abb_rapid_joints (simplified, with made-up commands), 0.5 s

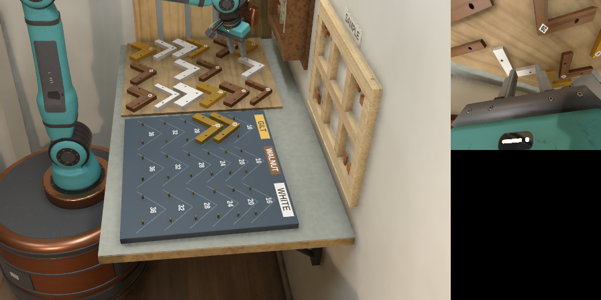R joints 8 -4 104 12 68 -48, 662 -38 82, 22 17 -96, -60 80 0, 38. Camera 254 -1600 946, 18 76 -62, 97 -23 0
MoveAbsJ [7.8,-3.7,104.4,12.3,67.8,-48.3], v10, fine, tool0;
g_MoveTo 37.7;

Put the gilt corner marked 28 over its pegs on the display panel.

MoveAbsJ [-2.0,-0.6,103.6,14.0,59.3,-39.7], v300, fine, tool0;
